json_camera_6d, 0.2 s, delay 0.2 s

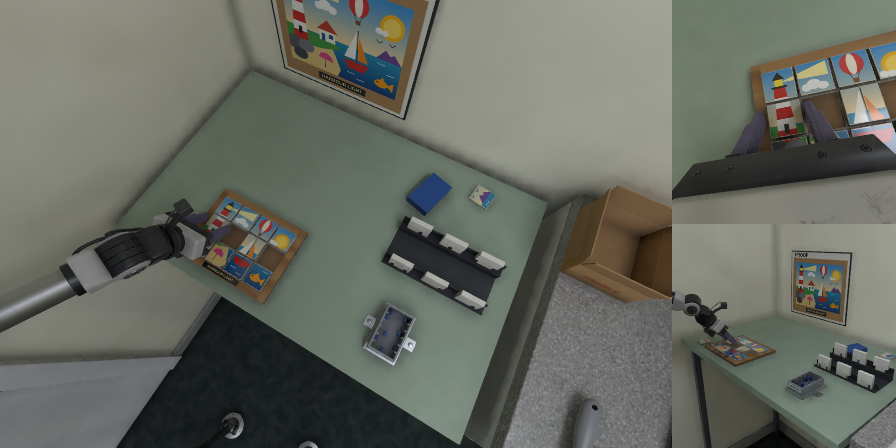R -284 0 737, 32 -24 92, 87 45 -19, 55. Base. Camera 1561, -1 -36 -93
{"arm": {"position": [-0.284, 0.000, 0.737], "rotation": [0.370, -0.858, -0.356, 0.871, 0.453, -0.189], "gripper": 0.055}, "base": [0.000, 0.000, 0.000]}

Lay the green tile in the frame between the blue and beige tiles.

{"arm": {"position": [-0.284, -0.001, 0.737], "rotation": [0.370, -0.858, -0.355, 0.871, 0.454, -0.188], "gripper": 0.062}, "base": [0.000, 0.000, 0.000]}
